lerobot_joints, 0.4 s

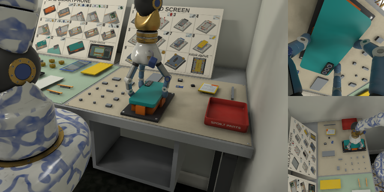R joints 3 13 -14 125 5 42 -121, 401 -94 45, 0 0 -100, -20 98 0, 85, tips 0 -63 146, 36 26 146, -37 26 146. Torso joints 433. Base. Camera -152 -419 324, 78 46 -42, 52 -85 3
{"j1.pos": 3.2, "j2.pos": 13.0, "j3.pos": -13.5, "j4.pos": 125.1, "j5.pos": 4.5, "j6.pos": 42.4, "j7.pos": -121.0, "grip.pos": 60, "thumb_x.pos": 0.0, "thumb_y.pos": -62.5, "thumb_z.pos": 146.2, "index_x.pos": 36.0, "index_y.pos": 25.8, "index_z.pos": 146.0, "middle_x.pos": -36.8, "middle_y.pos": 25.8, "middle_z.pos": 146.1, "t1.pos": 433.1, "forward.pos": 0.0, "left.pos": 0.0, "turn_left.pos": 0.0}

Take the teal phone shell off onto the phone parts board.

{"j1.pos": 3.3, "j2.pos": 12.5, "j3.pos": -13.5, "j4.pos": 124.8, "j5.pos": 4.5, "j6.pos": 43.3, "j7.pos": -121.1, "grip.pos": 49, "thumb_x.pos": 0.0, "thumb_y.pos": -32.4, "thumb_z.pos": 144.0, "index_x.pos": 16.9, "index_y.pos": 2.8, "index_z.pos": 139.1, "middle_x.pos": -19.8, "middle_y.pos": 5.3, "middle_z.pos": 140.0, "t1.pos": 433.1, "forward.pos": 0.0, "left.pos": 0.0, "turn_left.pos": 0.0}
